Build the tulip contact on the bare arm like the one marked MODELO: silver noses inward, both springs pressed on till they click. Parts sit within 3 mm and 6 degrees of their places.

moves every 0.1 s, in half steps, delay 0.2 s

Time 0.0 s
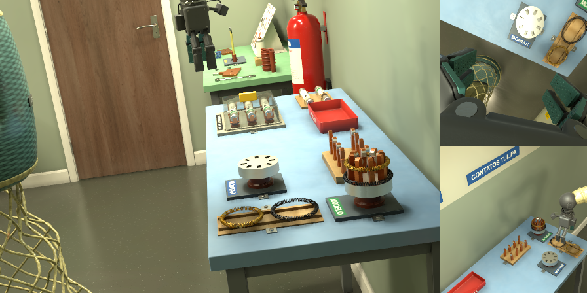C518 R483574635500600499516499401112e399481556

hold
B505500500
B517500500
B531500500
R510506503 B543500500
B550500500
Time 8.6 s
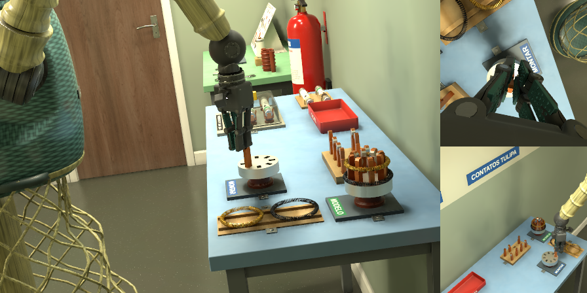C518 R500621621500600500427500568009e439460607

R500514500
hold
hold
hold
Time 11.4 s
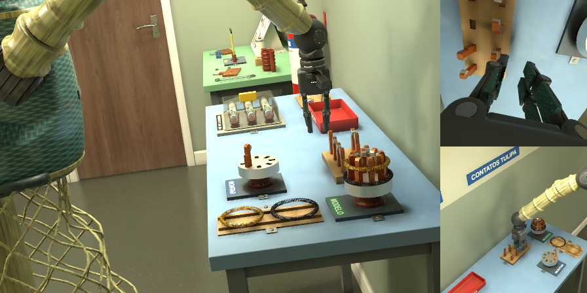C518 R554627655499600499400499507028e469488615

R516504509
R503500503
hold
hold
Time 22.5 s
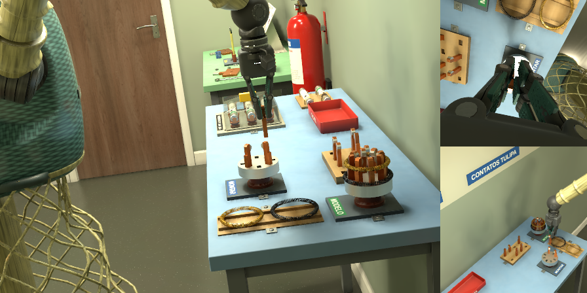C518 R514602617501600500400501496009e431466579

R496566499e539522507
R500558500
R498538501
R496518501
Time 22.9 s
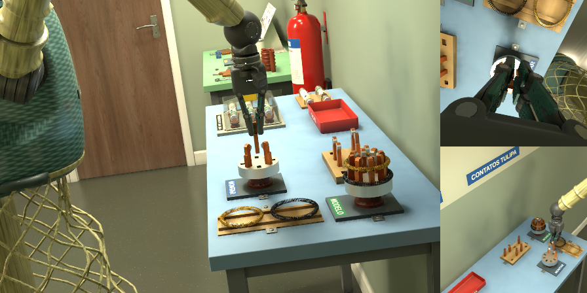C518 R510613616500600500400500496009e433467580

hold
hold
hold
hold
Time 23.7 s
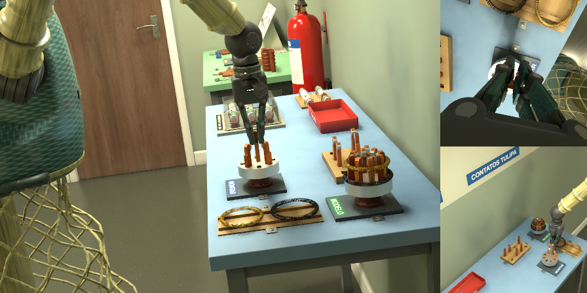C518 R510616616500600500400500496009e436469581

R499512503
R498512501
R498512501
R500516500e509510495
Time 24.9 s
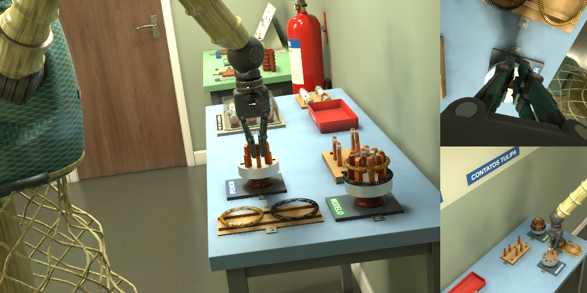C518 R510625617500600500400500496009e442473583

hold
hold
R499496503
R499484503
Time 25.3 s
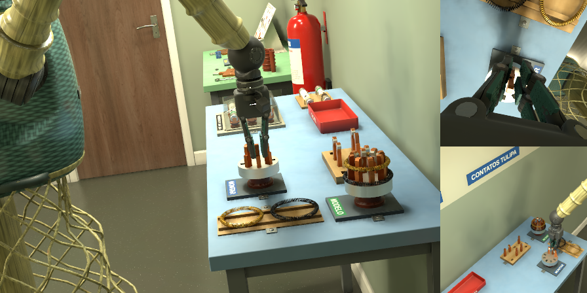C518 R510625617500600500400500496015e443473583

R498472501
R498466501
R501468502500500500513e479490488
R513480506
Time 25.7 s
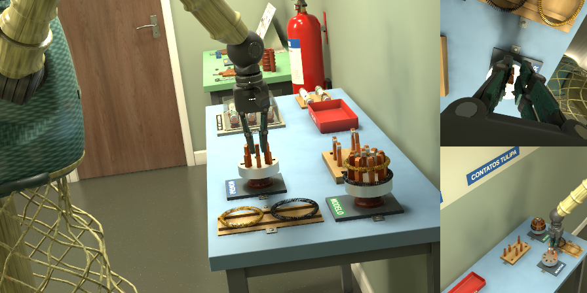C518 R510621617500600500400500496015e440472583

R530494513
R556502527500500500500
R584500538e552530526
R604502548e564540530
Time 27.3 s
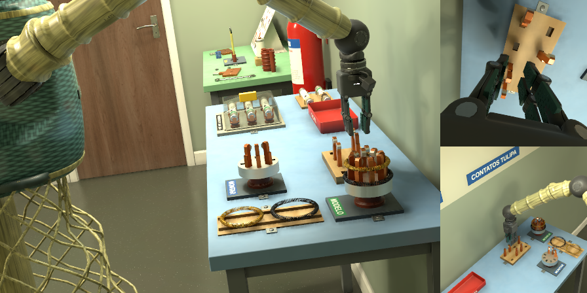C518 R576629647499600500400499496028e480507611

R498500501
hold
hold
R500510500
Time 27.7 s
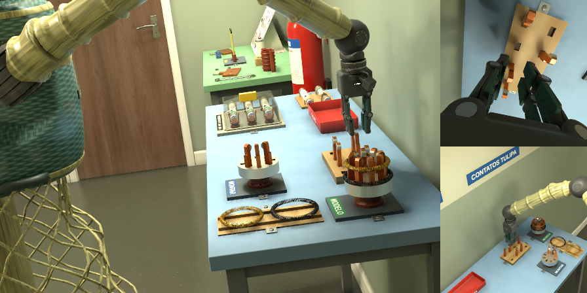C518 R576629647500600500400500496028e480507611

R500522500
R500528500
R498528501
R498522501
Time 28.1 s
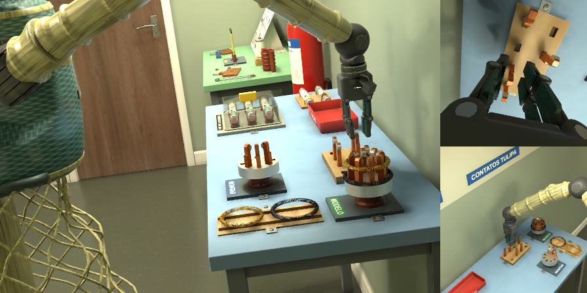C518 R576632647500600500400500496028e481508611

R498514501500500500472
hold
hold
R501500502
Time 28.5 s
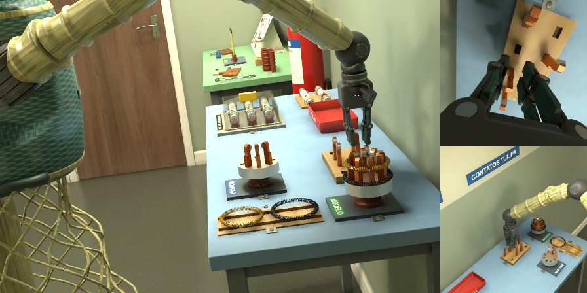C518 R576636647500600500400500496016e482511612

R501498502
R500484500
R498466501499498498500e490482491
R496436499499488498500e481468481
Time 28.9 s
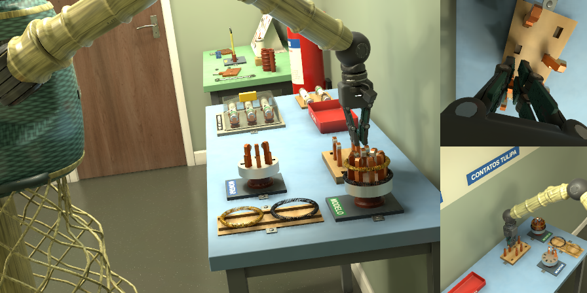C518 R576636647500600500400500496009e482511612

R489414498500474500500e472456476
R468412492501454502500e464450458
R444428486500434500500e454452436
R417456476500422500500e445458418
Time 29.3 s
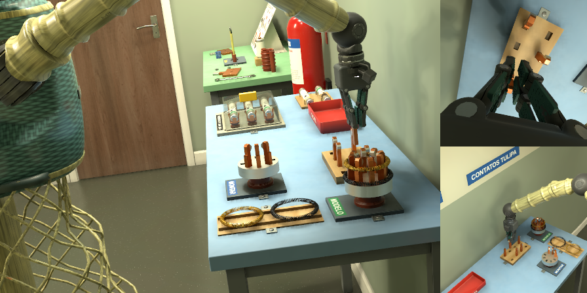C518 R574622646500600500402500482009e478504609

R396478469501418502500e441466406
R382492467501418502500e437472401
R380498466500418500500e435482400
R380502466499416503500e436492402
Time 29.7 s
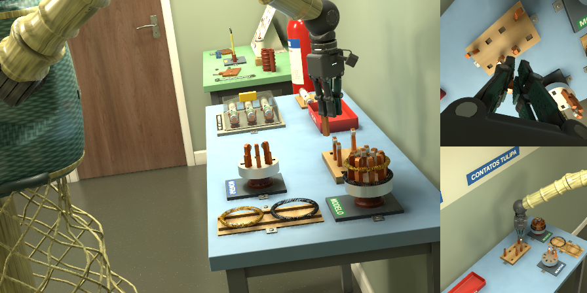C518 R555613640501600500428501431009e466494592

R385500469499418503500e437502406
R408500473501428502500
R431504480501442502500
R461512491499464503500
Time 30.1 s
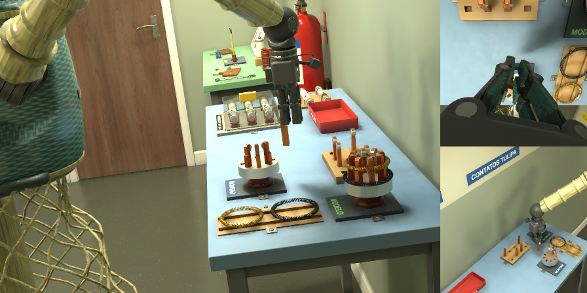C518 R531613633501600500481500402009e452491571

R482518498499484503500
R494512500
R498504501
hold
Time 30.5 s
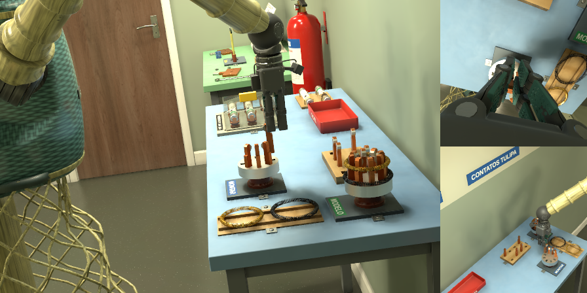C518 R523616631500600500504500400009e447493563

hold
hold
hold
hold
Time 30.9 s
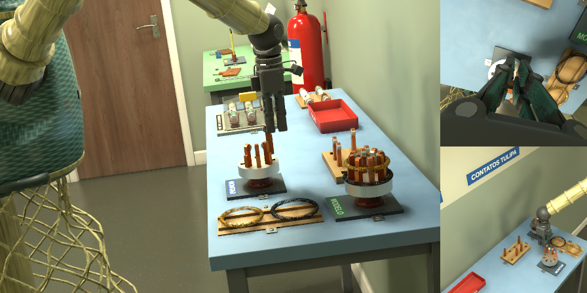C518 R523616631500600500504500400009e447493563

R501500502
hold
hold
hold
R498506501
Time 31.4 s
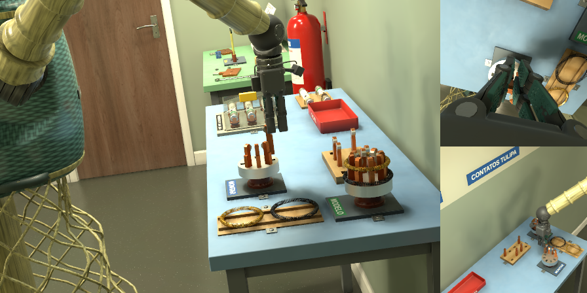C518 R524616631500600500504500400009e448494563

R498512501e505508496
R500514500e505510496
R500512500e504506501
R500512500e505504502
R499512503e507504502
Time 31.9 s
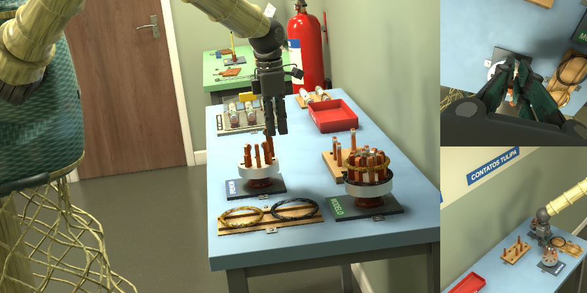C518 R523619631500600500504500400009e448495563

R499516503e507506502
R500520500e508508504
R500518500e507508502
R500512500
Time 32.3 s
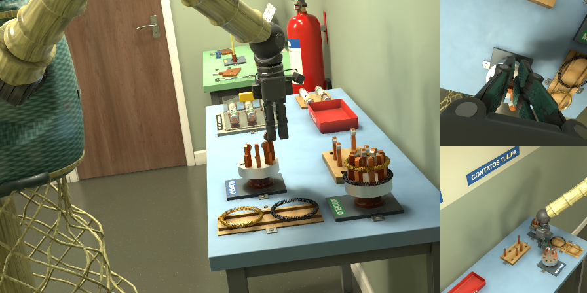C518 R523622631500600500504500400009e450496564

R498506501
hold
hold
hold
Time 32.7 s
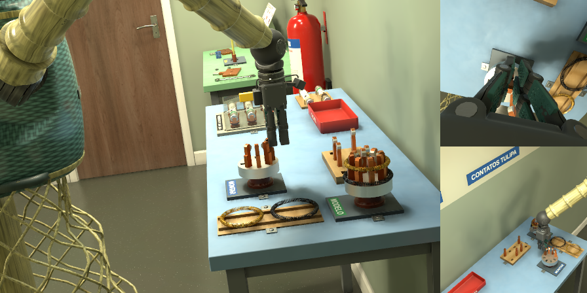C518 R524625631500600500504500400009e451497564

R501500502500500500510
R501500502500500500506
hold
hold
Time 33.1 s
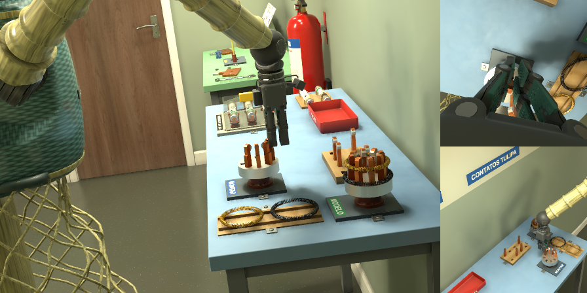C518 R524625631500600500504500400012e451497564

R498490501
R498478501
R501456502499494498500
R504432505499484498500e476484485
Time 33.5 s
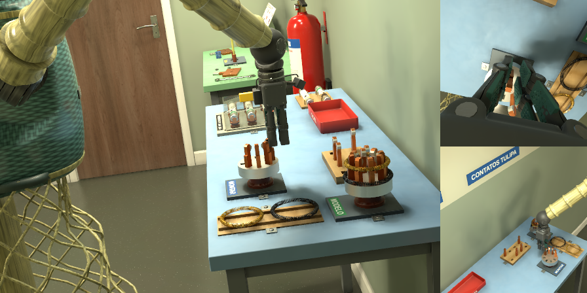C518 R524624631500600500504500400015e451497564

R515430514500468500513e486494490
R535448526500448500500e511508507
R558478545498432501500e542524528
R583502562498426501500e569536550
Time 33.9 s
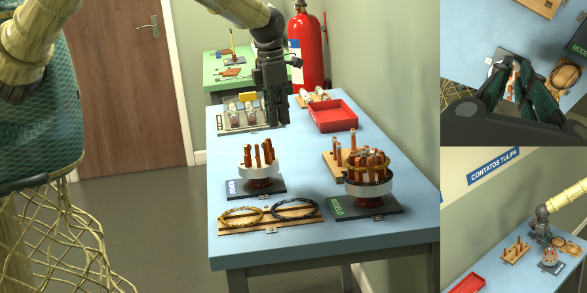C518 R526611633501600500521500402020e447494562

R598522573500426500500e584546568
R604536578499424498500e589558577
R604548578501424497500e588568579
R607554579501426497500e583574585
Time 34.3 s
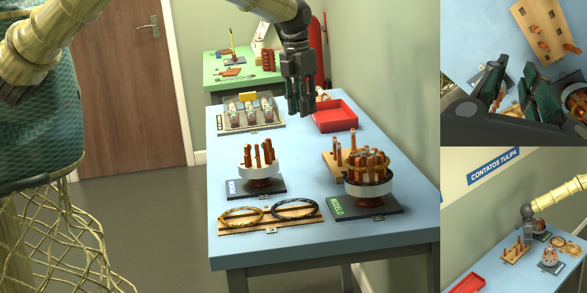C518 R544612646499600500570500428028e460501572

R601554575501428497500e574576584
R588552569501428496500e563576577
R567542552501440496500
R544528533501458497500
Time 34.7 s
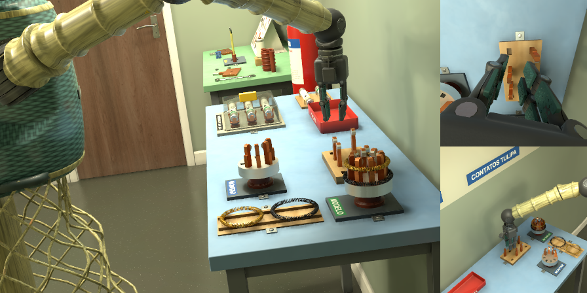C518 R566623663498600500597501476028e478517590

R525514517501476497500
R509504507
hold
R500498500
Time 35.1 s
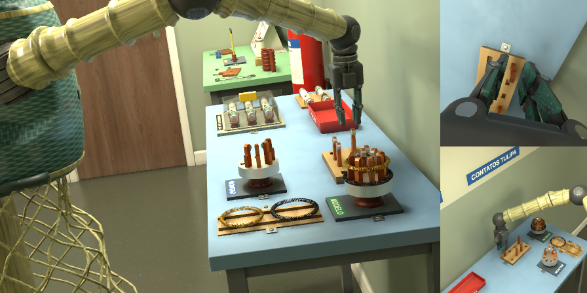C518 R575629669499600500600501504028e485527601

hold
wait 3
R499498498
hold
hold
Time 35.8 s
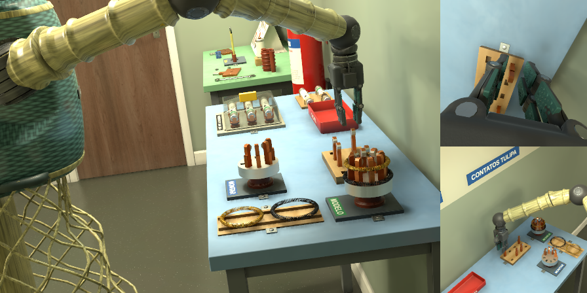C518 R575629669500600500600500504028e485527601

R499500503
R499502503
R501510502
R503520501
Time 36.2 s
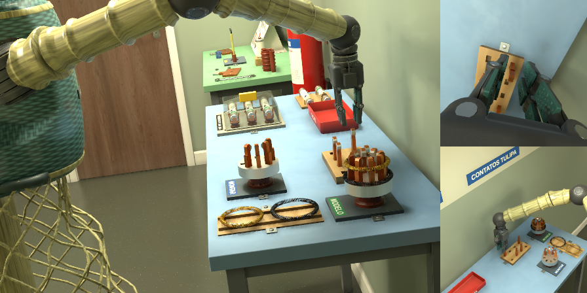C518 R575629669500600500600500504028e485527600

R503528501
R500530500
R498524501
R498514501499500498472
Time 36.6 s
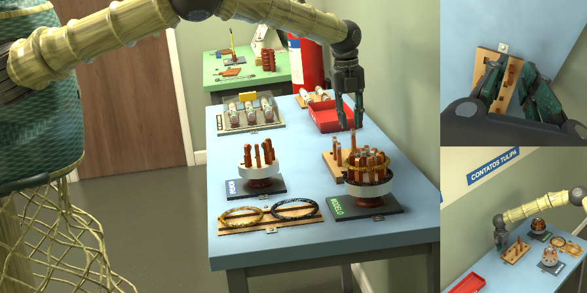C518 R575633669500600500600500503028e486529601

hold
R499500503
Re501506497
hold
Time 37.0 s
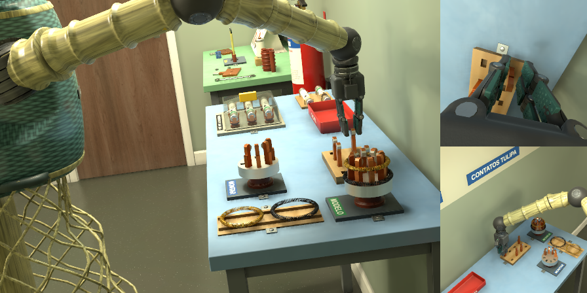C518 R575637669500600500600500504012e487530602

R500492500
R500482500
R498466501
R496452499
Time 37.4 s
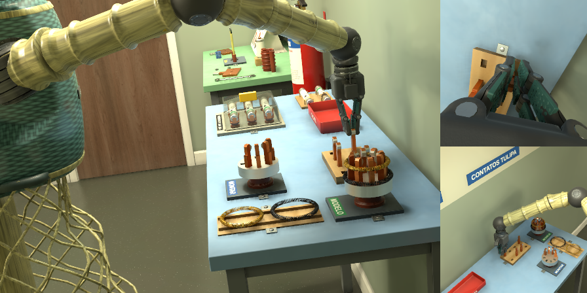C518 R575636669500600500600500503009e487531601

R486444496500496500500
R469442490500490500500e480468467
R440442479501480502500e467460442
R414442467501472502500e454454423
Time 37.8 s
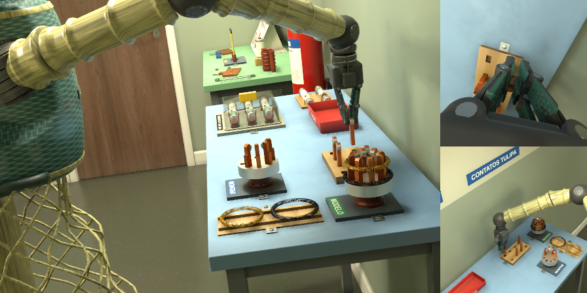C518 R574627669501600500600499505009e485525600

R392444458498468501500e439452407
R376448455498466501500e430458399
R371462452499464503500e429470400
R371478452499464504500e430484404
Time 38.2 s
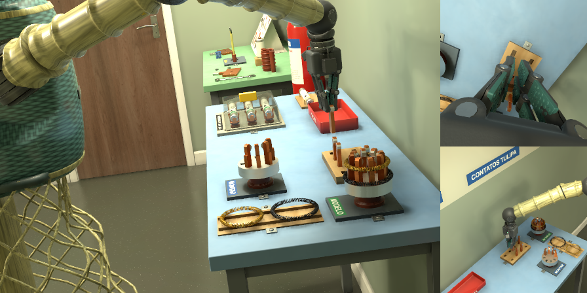C518 R557615662501600500597499523009e474516583

R371494452499464504500e431496406
R373506452499466503500e432508410
R375516453501466502500e434520415
R380522455501466502500e437526423
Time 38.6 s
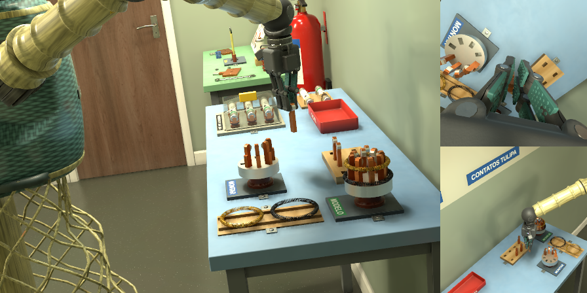C518 R530609652501600500588499548009e459511562

R403524465499470503500e448524438
R427524475499474503500e463524456
R457520488499484503500
R482512496
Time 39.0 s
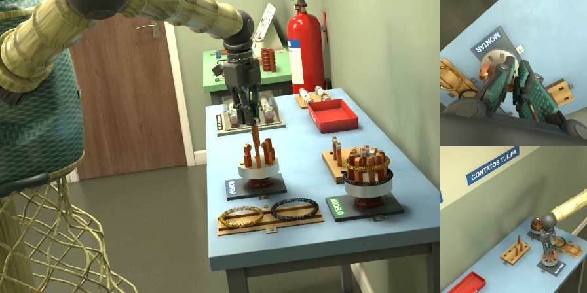C518 R505613642501600500573499568009e445516545

hold
R498500501
hold
hold
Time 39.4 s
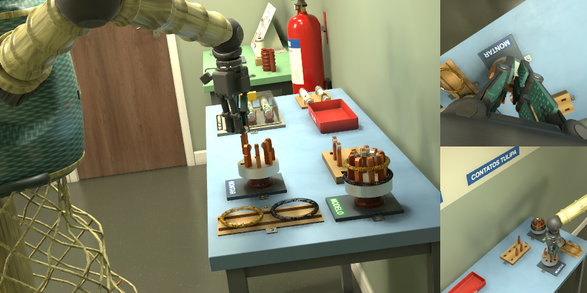C518 R499616640500600500568500573009e442518541

R501506502
R501514502
R499514503
R498512501
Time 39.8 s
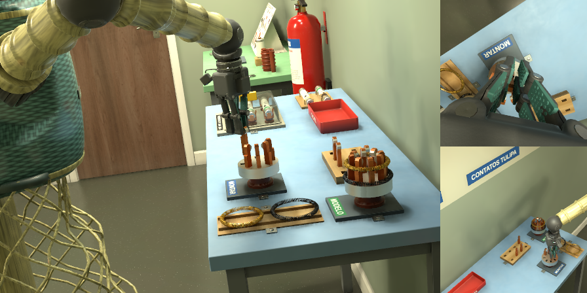C518 R499617640500600500569500573009e442518542

R498512501
R500514500
R501516502
R498520501
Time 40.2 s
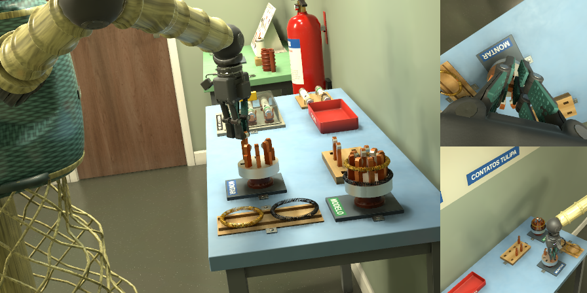C518 R499620640500600500569500573009e444519542

R500518500
R500514500
hold
R499502503
